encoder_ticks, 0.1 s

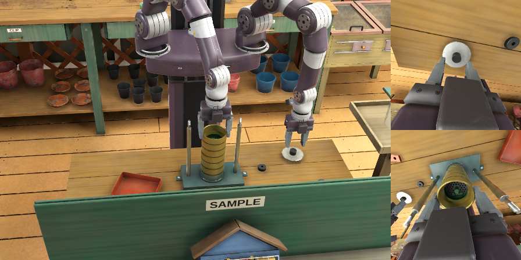R joints -28 21 46 80 0 33 28, 408 1 204, 0 0 -100, 0 -100 0, 82. L joints 29 42 41 99 -6 -3 -23, 319 331 63, 1 0 -100, 1 -100 0, 50. Torso joints 832. Base. Camera 1605 -217 1168, -78 10 -62, 11 99 2
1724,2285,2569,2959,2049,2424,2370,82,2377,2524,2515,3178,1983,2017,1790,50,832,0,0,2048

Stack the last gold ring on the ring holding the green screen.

1723,2285,2571,2960,2048,2421,2371,94,2376,2523,2514,3179,1983,2018,1790,50,832,0,0,2048
